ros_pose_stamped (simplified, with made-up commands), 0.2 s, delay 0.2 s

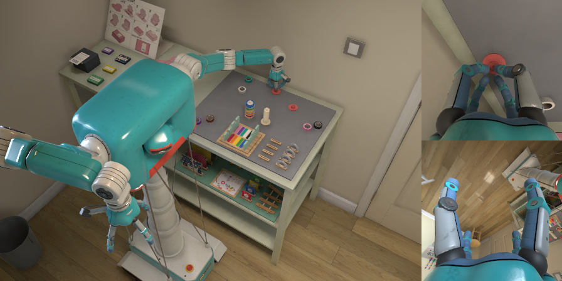R 317 -385 509, 0 0 -100, 0 100 0, 126, tips 0 -73 123, 72 0 123, 0 72 123, -72 0 123. L 180 824 49, 4 11 -99, 39 -92 -9, 17, tips 0 15 122, 15 0 122, 0 -16 122, -15 0 122. Base. Camera 809 -673 1443, -39 53 -75, 83 55 -3
right_pose: {position: {x: 0.3171, y: -0.3846, z: 0.5093}, orientation: {x: 0.000, y: -1.000, z: 0.000, w: 0.000}}
right_gripper: {position: 0.1261}
right_thumb: {thumb_x: 0.0000, thumb_y: -0.0726, thumb_z: 0.1232}
right_index: {index_x: 0.0724, index_y: 0.0000, index_z: 0.1233}
right_middle: {middle_x: 0.0000, middle_y: 0.0724, middle_z: 0.1233}
right_ring: {ring_x: -0.0724, ring_y: 0.0000, ring_z: 0.1233}
left_pose: {position: {x: 0.1799, y: 0.8241, z: 0.0490}, orientation: {x: -0.979, y: -0.197, z: -0.029, w: 0.050}}
left_gripper: {position: 0.0174}
left_thumb: {thumb_x: 0.0000, thumb_y: 0.0153, thumb_z: 0.1222}
left_index: {index_x: 0.0148, index_y: 0.0000, index_z: 0.1220}
left_middle: {middle_x: 0.0000, middle_y: -0.0155, middle_z: 0.1221}
left_ring: {ring_x: -0.0148, ring_y: 0.0000, ring_z: 0.1221}
base: {forward: 0.0000, left: 0.0000, turn_left: 0.000}

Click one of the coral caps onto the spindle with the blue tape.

right_pose: {position: {x: 0.3173, y: -0.3846, z: 0.5093}, orientation: {x: 0.000, y: -1.000, z: 0.000, w: 0.000}}
right_index: {index_x: 0.0723, index_y: 0.0000, index_z: 0.1233}
right_ring: {ring_x: -0.0723, ring_y: 0.0000, ring_z: 0.1233}
left_pose: {position: {x: 0.1801, y: 0.8243, z: 0.0374}, orientation: {x: -0.979, y: -0.197, z: -0.029, w: 0.051}}
left_gripper: {position: 0.0062}
left_thumb: {thumb_x: 0.0000, thumb_y: 0.0087, thumb_z: 0.1232}
left_index: {index_x: 0.0091, index_y: 0.0000, index_z: 0.1230}
left_middle: {middle_x: 0.0000, middle_y: -0.0097, middle_z: 0.1233}
left_ring: {ring_x: -0.0099, ring_y: 0.0000, ring_z: 0.1229}
base: {forward: -0.0001, left: 0.0000, turn_left: 0.000}
